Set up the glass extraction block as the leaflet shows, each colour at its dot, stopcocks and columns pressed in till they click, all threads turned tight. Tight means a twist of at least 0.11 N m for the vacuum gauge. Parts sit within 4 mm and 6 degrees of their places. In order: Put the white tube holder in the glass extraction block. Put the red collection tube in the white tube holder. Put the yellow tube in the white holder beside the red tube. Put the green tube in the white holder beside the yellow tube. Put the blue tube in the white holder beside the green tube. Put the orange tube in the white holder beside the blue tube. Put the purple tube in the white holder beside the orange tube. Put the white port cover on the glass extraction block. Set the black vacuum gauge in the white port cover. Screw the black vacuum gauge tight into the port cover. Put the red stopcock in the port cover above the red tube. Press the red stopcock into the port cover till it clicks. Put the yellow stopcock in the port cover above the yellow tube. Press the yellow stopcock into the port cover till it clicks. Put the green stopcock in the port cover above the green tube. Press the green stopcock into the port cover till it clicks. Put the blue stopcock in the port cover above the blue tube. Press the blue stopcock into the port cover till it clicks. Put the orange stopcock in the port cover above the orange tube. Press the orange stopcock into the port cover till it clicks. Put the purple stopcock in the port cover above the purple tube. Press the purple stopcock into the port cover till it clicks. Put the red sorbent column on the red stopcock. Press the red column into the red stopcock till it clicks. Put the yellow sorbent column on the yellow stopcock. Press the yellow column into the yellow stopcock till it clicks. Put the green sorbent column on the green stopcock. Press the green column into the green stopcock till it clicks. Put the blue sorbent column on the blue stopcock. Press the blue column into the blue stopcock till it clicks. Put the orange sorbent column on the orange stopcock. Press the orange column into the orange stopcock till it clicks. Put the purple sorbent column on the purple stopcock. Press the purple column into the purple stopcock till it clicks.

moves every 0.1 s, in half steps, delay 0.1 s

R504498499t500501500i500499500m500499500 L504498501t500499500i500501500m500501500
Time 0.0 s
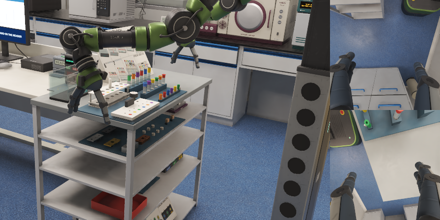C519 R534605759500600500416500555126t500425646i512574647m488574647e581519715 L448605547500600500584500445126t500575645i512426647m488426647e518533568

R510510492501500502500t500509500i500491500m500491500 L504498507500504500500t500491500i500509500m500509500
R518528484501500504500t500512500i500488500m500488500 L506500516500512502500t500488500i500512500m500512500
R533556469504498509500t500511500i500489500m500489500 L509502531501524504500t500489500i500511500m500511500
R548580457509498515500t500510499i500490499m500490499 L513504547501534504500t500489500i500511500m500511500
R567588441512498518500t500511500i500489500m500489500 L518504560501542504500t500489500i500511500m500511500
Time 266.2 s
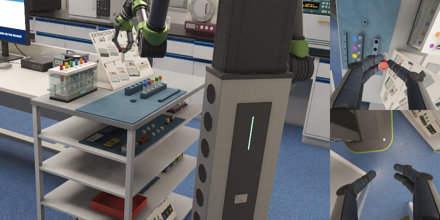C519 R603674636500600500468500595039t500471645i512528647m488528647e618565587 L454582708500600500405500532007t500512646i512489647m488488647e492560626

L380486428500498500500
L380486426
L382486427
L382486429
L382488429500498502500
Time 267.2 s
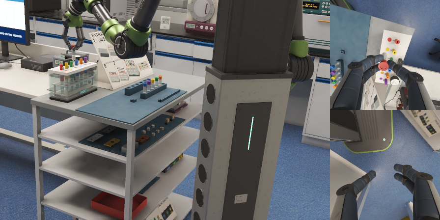C519 R603674636500600500468500595039t500471645i512528647m488528647e618565587 L403578678501600500405501530007t500512646i512489647m488488647e473560616

L461498474
hold
hold
hold
hold
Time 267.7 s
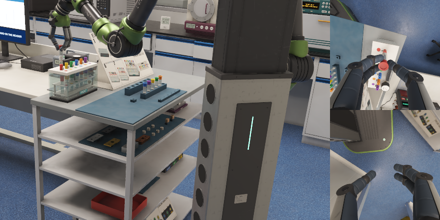C519 R603674636500600500468500595039t500471645i512528647m488528647e618565587 L394577672500600500405500530007t500512646i512489647m488488647e468559615

hold
L504498499
hold
hold
L504498499
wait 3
L500504498
L500510498
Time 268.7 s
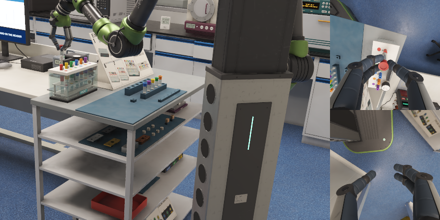C519 R603674636500600500468500595039t500471645i512528647m488528647e618565587 L394577672500600500405500530007t500512646i512489647m488488647e469559615

L500514498
L502512499
L502512499
L502512499
L502510499
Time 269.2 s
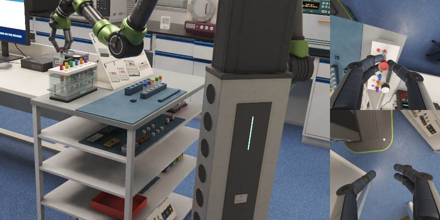C519 R603674636500600500468500595039t500471645i512528647m488528647e618565587 L394580672500600500405500530007t500512646i512489647m488488647e469559614

hold
hold
L500502498
L500496498
L503490497
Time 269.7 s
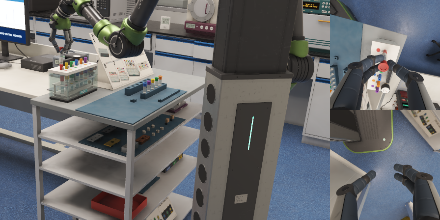C519 R603674636500600500468500595039t500471645i512528647m488528647e618565587 L394580673500600500405500530006t500512645i512489646m488489647e469559614

L503486497
L503486497
L502490499
hold
hold
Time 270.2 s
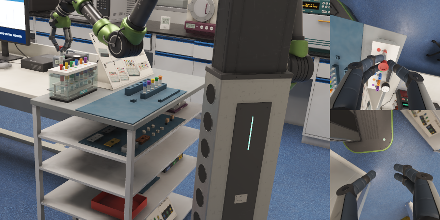C519 R603674636500600500468500595039t500471645i512528647m488528647e618565587 L394579672500600500405500530006t500512646i512489647m488488647e469559615

hold
Li500503499
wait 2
L502502499
L500506500
L500510500
L500510500
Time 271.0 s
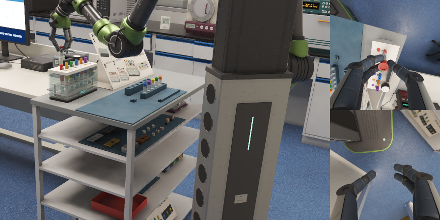C519 R603674636500600500468500595039t500471645i512528647m488528647e618565587 L394579673500600500405500530006t500512646i512489647m488488647e469559615

L502510499
L502510499
hold
L502504499
hold
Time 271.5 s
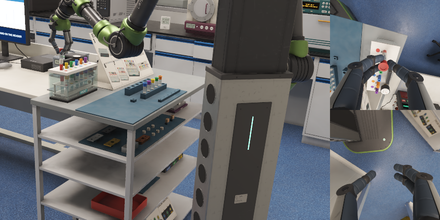C519 R603674636500600500468500595039t500471645i512528647m488528647e618565587 L394582673500600500405500530006t500512646i512489647m488488647e469559614

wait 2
Lt500497499i500502499
Lt500499500i500501500m500501500
Lt500501500i500499500m500499500
Lt500502500i500498500m500498500
Lt500504500i500496500m500496500
Lt500505500i500495500m500495500
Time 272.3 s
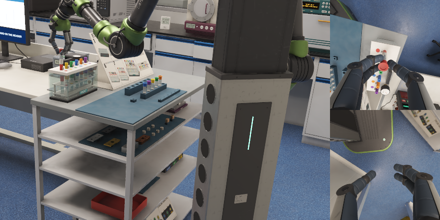C519 R603674636500600500468500595039t500471645i512528647m488528647e618565587 L394582673500600500405500530009t500513646i512488647m488487647e469559614

Lt500508500i500492500m500492500
hold
hold
hold
L502494499
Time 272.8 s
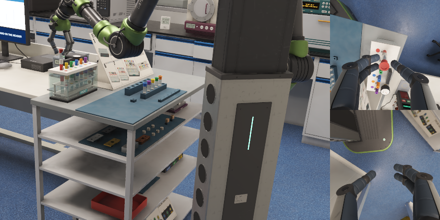C519 R603674636500600500468500595039t500471645i512528647m488528647e618565587 L394582673500600500405500530026t500522646i512480647m488479647e469559614

L502478499
L503462497
L507454496
L514458493
L525470492
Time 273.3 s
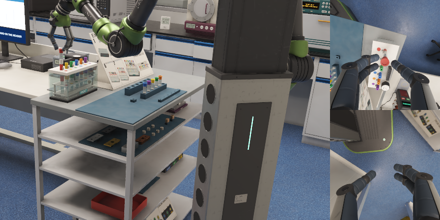C519 R603674636500600500468500595039t500471645i512528647m488528647e618565587 L394577672500600500405500530027t500522646i512479647m488479647e468559615

L532486488
L530504489
L521518491
L512522495
L505522497
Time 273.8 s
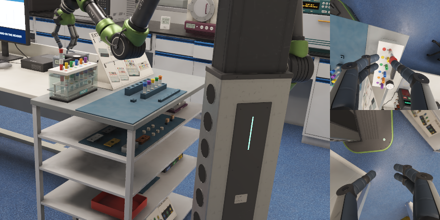C519 R603674636500600500468500595039t500471645i512528647m488528647e618565587 L399576671500600500405500530027t500522646i512479647m488479647e471560614

L502520499
L503524497
hold
hold
hold
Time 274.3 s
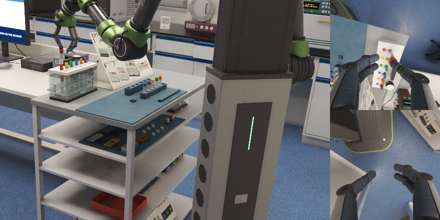C519 R603674636500600500468500595039t500471645i512528647m488528647e618565587 L399577671498600501405498530024t500520644i512479647m488479647e472561613

L504502499t500503502
L512484501t500504502
L536476513
L561474526
L595488539t500499500
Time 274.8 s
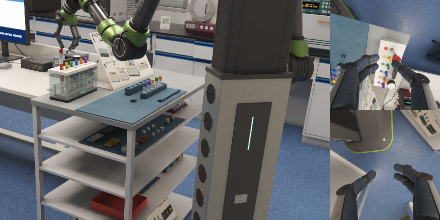C519 R603674636500600500468500595039t500471645i512528647m488528647e618566587 L402575672500600500405500530028t500524646i512479647m488479647e472561613

L617506544
L626524549
L627536551
L625542550
L623546550
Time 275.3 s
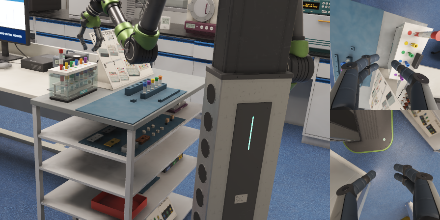C519 R603674636500600500468500595039t500471645i512528647m488528647e618565587 L426578682500600500405500530027t500523646i512479647m488479647e483564614

L622550549
L622552549
L622552549
L620554549
L620554549
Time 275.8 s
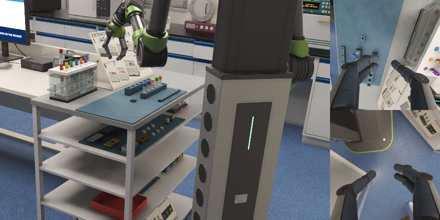C519 R603674636500600500468500595039t500471645i512528647m488528647e618565587 L452589693500600499405500530027t500523646i512479647m488479647e493566612

L620556549
L620558547
L618558547
L614558546
L608554544
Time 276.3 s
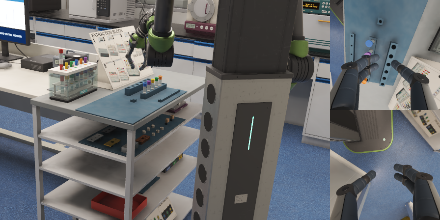C519 R603674636500600500468500595039t500471645i512528647m488528647e618565587 L477601704500600499405500530027t500523646i512479647m488479647e500566615

L590546537
L567534527502500499500
L538520514
L517510504
L504502499
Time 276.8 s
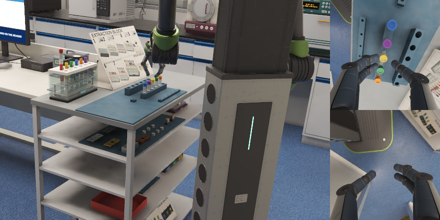C519 R603674636500600500468500595039t500471645i512528647m488528647e618565587 L493610711500600500405500530027t500523646i512479647m488479647e505564620

hold
hold
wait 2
L497498497
hold
hold
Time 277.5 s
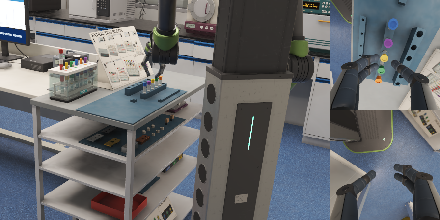C519 R603674636500600500468500595039t500471645i512528647m488528647e618565587 L493610711500600500405500530027t500523646i512479647m488479647e506564620

L499500498
hold
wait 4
L500516498
L500532498
L501546496
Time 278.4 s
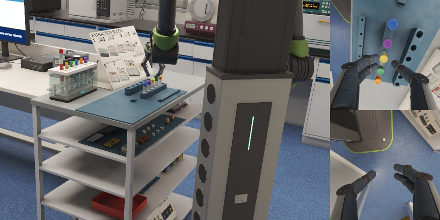C519 R603674636500600500468500595039t500471645i512528647m488528647e618565587 L493611711500600500405500530027t500523646i512479647m488479647e505564620

L500546498
L500532498
L500516498
hold
hold
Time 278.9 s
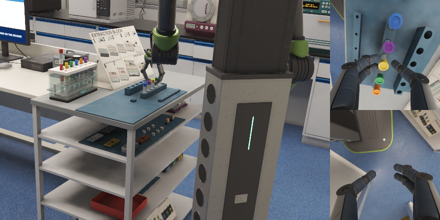C519 R603674636500600500468500595039t500471645i512528647m488528647e618565587 L493619711500600500405500530027t500523646i512479647m488479647e505564619

hold
Lt500494500i500505500m500505500
Lt500493500m500506500
Lt500493500i500506500m500506500
Lt500493499i500506499m500506499
Lt500493499i500506499m500506499
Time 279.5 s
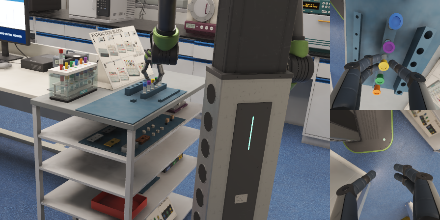C519 R603674636500600500468500595039t500471645i512528647m488528647e618565587 L493619711500600500405500530014t500516646i512484647m488484647e505564619

Lt500494500i500505500m500506500
Lt500499500i500501500m500502500
Lt500497498i500502499m500502499
L500496498
L500476498t500494498i500504499m500504499
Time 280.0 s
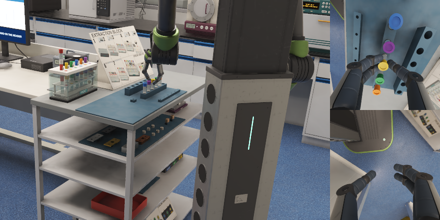C519 R603674636500600500468500595039t500471645i512528647m488528647e618565587 L493619711500600500405500530008t500512646i512487647m488487647e505564619

L499450498t500495499m500504499
L489418495
L474398489
L445394480
L417402471
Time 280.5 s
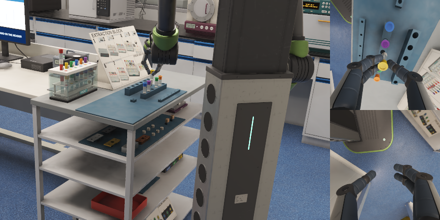C519 R603674636500600500468500595039t500471645i512528647m488528647e618565587 L491605710500600501405500530007t500511646i512488647m488487647e505564619

L391420464
L380434461500498500500
L374446460
L373454457500498502500
L371460457
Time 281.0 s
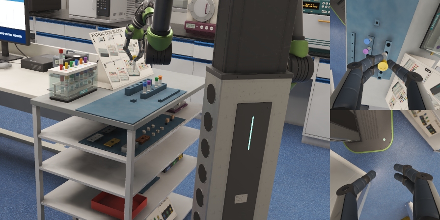C519 R603674636500600500468500595039t500471645i512528647m488528647e618565587 L467589703501600501404500529007t500511646i512488647m488487647e498565618

L369464456500498502500
L367468456
L367470456500498500500
L367474456
L367476456500498502500
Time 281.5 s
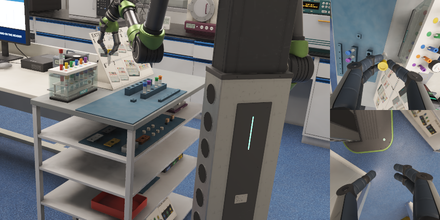C519 R603674636500600500468500595039t500471645i512528647m488528647e618565587 L439582694501600500404500528007t500511646i512488647m488487647e489564617

L367480454500498502500
L367480456
L369482456500498500500
L375484458
L396488463
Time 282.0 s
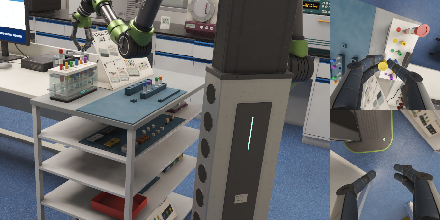C519 R603674636500600500468500595039t500471645i512528647m488528647e618565587 L411579685501600500404501527007t500511646i512488647m488487647e477560619

L423492472
L454494484
hold
L497496497500498502500
hold
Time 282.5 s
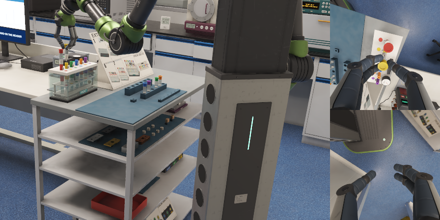C519 R603674636500600500468500595039t500471645i512528647m488528647e618565587 L397578680501600500404501527007t500511646i512488647m488487647e469557619

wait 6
L504498499
hold
L504498499
hold
hold
hold
hold
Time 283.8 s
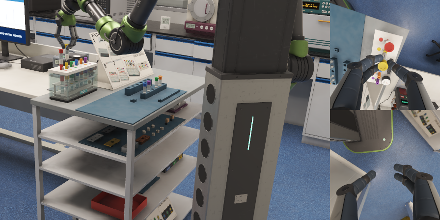C519 R603674636500600500468500595039t500471645i512528647m488528647e618565587 L398577681500600500403500526007t500511646i512488647m488487647e469557619

hold
L500506498
L500512500
L500514500
L500512500
L500512498
L500512498
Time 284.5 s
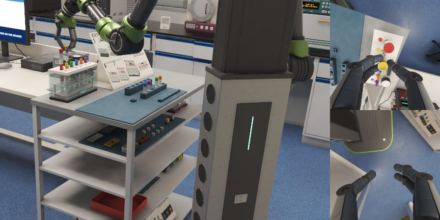C519 R603674636500600500468500595039t500471645i512528647m488528647e618565587 L397580681500600500403500526007t500511646i512488647m488487647e469557619

L502508499
L502504499
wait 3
Lt500498499i500502499m500502499
Lt500499500i500501500m500501500
Lt500502500i500498500m500498500
Lt500503500i500497500m500497500
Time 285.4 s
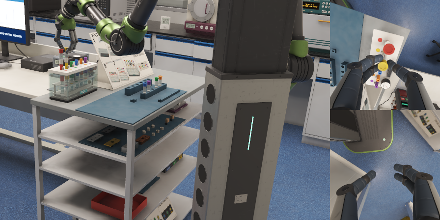C519 R603674636500600500468500595039t500471645i512528647m488528647e618565587 L397582681500600500403500526008t500512646i512487647m488487647e470558619

Lt500504500i500496500m500496500
Lt500509500i500492500m500492500
Lm500494500
Li500496500
hold
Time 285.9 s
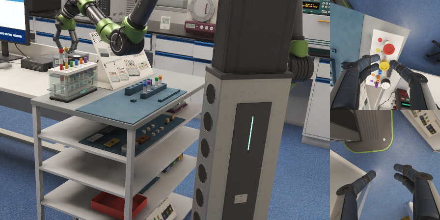C519 R603674636500600500468500595039t500471645i512528647m488528647e618565587 L397582681500600500403500526024t500521646i512480647m488480647e470558619

hold
L502488499t500500499
L502470499
L505456497
L509454496
L520464493
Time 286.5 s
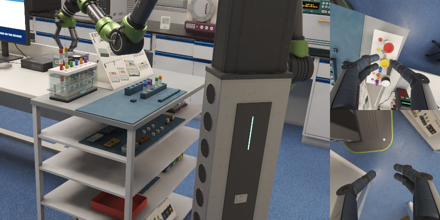C519 R603674636500600500468500595039t500471645i512528647m488528647e618565587 L397578681500600500403500526026t500522645i512479647m488479647e469557619

L532480489
L534496488
L527512490
L516520494
L507522498
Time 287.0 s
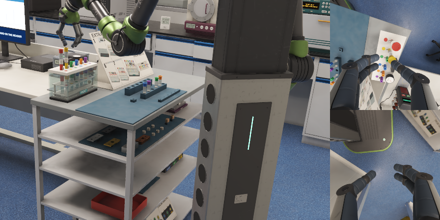C519 R603674636500600500468500595039t500471645i512528647m488528647e618565587 L402575679500600500403500526026t500522645i512479647m488479647e471558618

L502520499
L502520499
L502522499t500502501
L502522499t500503502
Lt500505503
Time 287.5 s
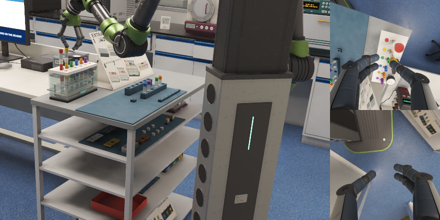C519 R603674636500600500468500595039t500471645i512528647m488528647e618565587 L403577679499600500403499526023t500519644i512479647m488479647e472559617

hold
Lt500507503
Lt500507503
L502510499t500508504
L504490499t500508504
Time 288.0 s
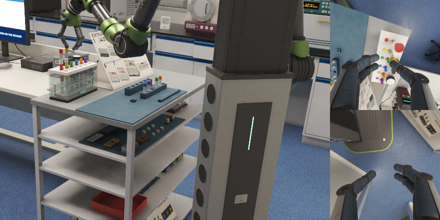C519 R603674636500600500468500595039t500471645i512528647m488528647e618565587 L403577679498600501403498526023t500519644i512479647m488479647e473559617

L519480505t500508503
L543476517
L575482529500502498500t500500499
L605498541t500497499
L622516548t500496498
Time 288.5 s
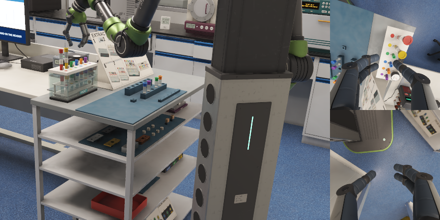C519 R603674636500600500468500595039t500471645i512528647m488528647e618566587 L411574683500600500404500526030t500526647i512479647m488479647e474559619

L627530551500502500500t500496499
L627540551
L625546550
L625548550
L623550550500502500500
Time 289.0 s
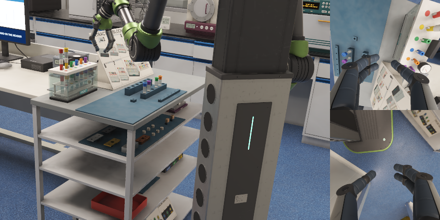C519 R603674636500600500468500595039t500471645i512528647m488528647e618565587 L437581694500600500404500527026t500522646i512479647m488479647e486563619

L623552550
L622554549
L622554549500502498500
L622554549
L622556549
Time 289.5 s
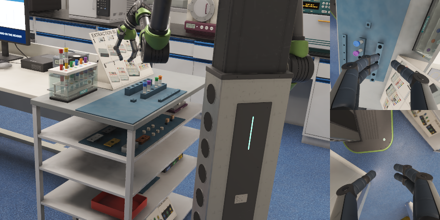C519 R603674636500600500468500595039t500471645i512528647m488528647e618565587 L463593705500600500404500528026t500522646i512479647m488479647e496564619

L622556549
L620556549502502500500
L616556548
L603550543
L581542531500502498500
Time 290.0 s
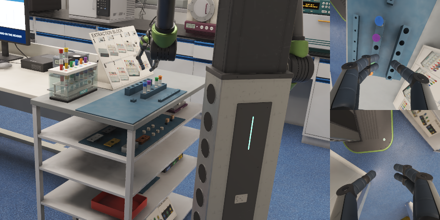C519 R603674636500600500468500595039t500471645i512528647m488528647e618565587 L489605716499600500404499529026t500522646i512479647m488479647e504562625

L553528520
L527514509
L510504502
hold
hold
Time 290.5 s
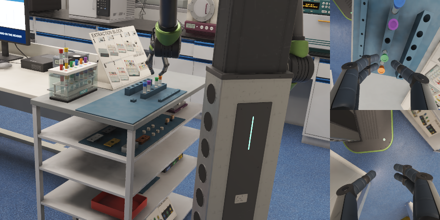C519 R603674636500600500468500595039t500471645i512528647m488528647e618565587 L498610720500600500405500530026t500522646i512479647m488479647e507560629

hold
hold
hold
L497500497
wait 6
L500516498
L500532498
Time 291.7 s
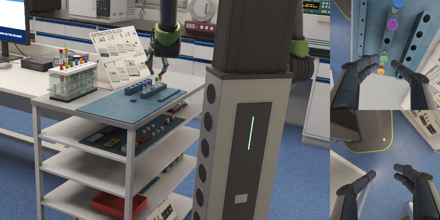C519 R603674636500600500468500595039t500471645i512528647m488528647e618565587 L497610720500600500405500530026t500522646i512479647m488479647e507560628

L500546498
L500544498
L499532498
hold
hold
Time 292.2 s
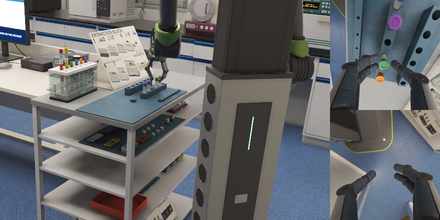C519 R603674636500600500468500595039t500471645i512528647m488528647e618565587 L497618720500600500405500530026t500522646i512479647m488479647e507560628

hold
L500498498
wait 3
L500498498
hold
hold
Lt500494500i500506500m500506500
hold
L500498498t500494500i500506500m500506500
